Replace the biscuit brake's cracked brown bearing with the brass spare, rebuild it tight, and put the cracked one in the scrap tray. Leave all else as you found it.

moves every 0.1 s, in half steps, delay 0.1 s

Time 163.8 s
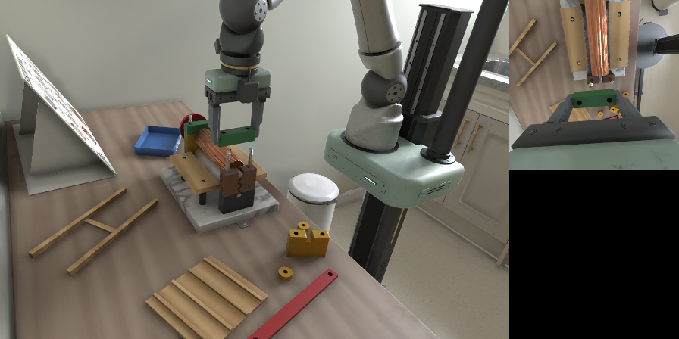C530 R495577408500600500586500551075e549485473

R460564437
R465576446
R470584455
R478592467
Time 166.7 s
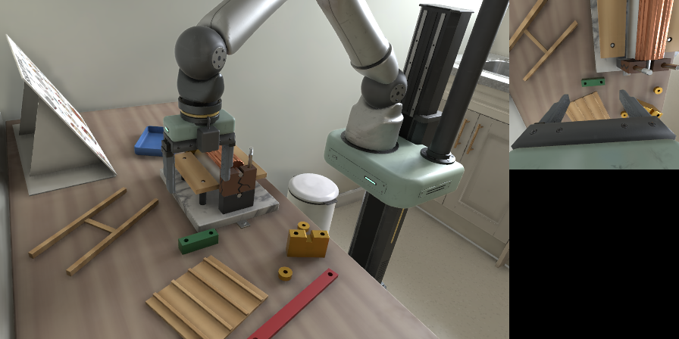C530 R482588392500600500586501551094e533499460

R489440584
R486456595
R487474601
R487488606
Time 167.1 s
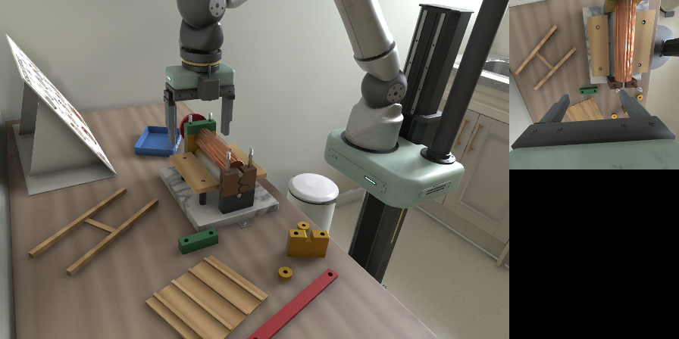C530 R480574409500600500586501551094e540490472

R487502606
R485512607e516486548
R485522605
R487528602
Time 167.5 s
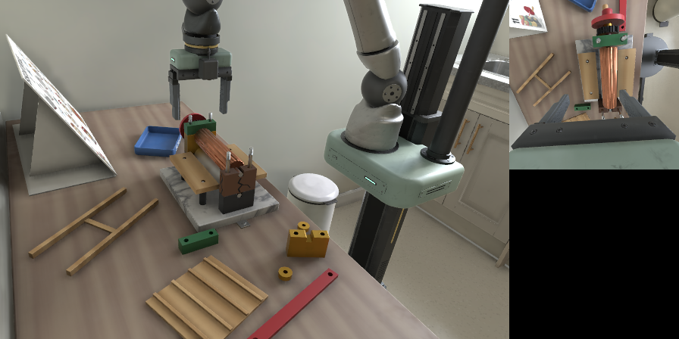C530 R477574433500600500586501551094e546485483

R488534592
R490538582
R493542555
R497542527
